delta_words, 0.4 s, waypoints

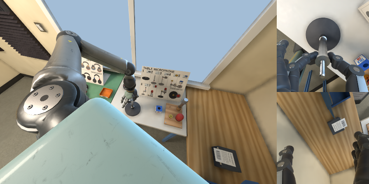R 639 341 -125, 0 100 0, -79 0 62, 126, tips 0 -75 145, 23 74 147, 0 74 147, -23 74 147. L -54 656 374, 0 100 -2, 91 1 42, 16, tips 0 17 144, 23 -78 145, 0 -16 146, -23 -85 143. Base. Head 38 55. Camera 814, 0 82 57, 100 0 0

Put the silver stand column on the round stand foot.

R away 1 L left 1 away 4 cw 51 tipright 1 close 15t500486494i500500500m500525488r500500500 B500500500 E499500
